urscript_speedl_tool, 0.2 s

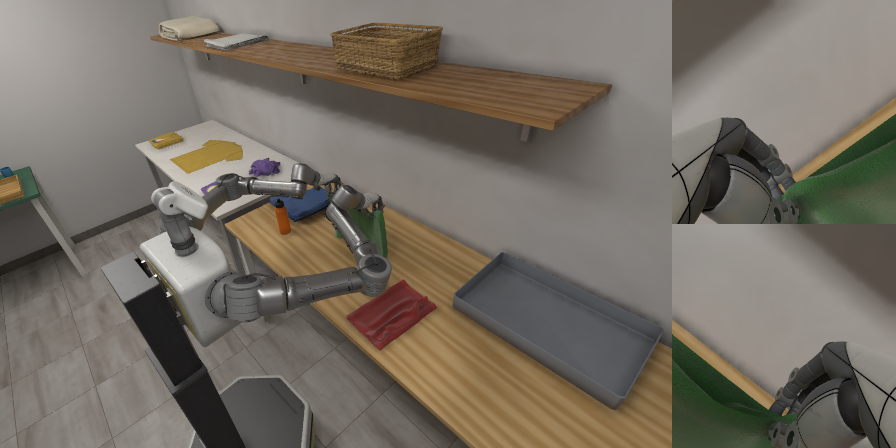R 72 881 1271, 19 97 17, 70 -26 67, 5, tips 18 46 132, 25 66 136, 6 67 136, -11 60 131. L -78 880 1446, 20 97 16, -76 26 -59, 6, tips 18 -44 133, 25 -66 136, 6 -66 136, -11 -59 131. Base. Camera 1131, -5 58 81, 100 9 0

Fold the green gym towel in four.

speedl(in_tool([0.000, 0.000, 0.000, 0.00, 0.00, 0.00]), a=5) # right
rq_move(255) # right
set_thumb([0.000, 0.000, 0.000]) # right
set_index([0.000, 0.000, 0.000]) # right
set_middle([0.000, 0.000, 0.000]) # right
set_ring([0.000, 0.000, 0.000]) # right
speedl(in_tool([-0.004, -0.002, 0.002, 0.00, 0.00, 0.00]), a=5) # left
rq_move(255) # left
set_thumb([0.000, 0.000, 0.000]) # left
set_index([0.000, 0.000, 0.000]) # left
set_middle([0.000, 0.000, 0.000]) # left
set_ring([0.000, 0.000, 0.000]) # left
set_base([0.000, 0.000, 0.00])
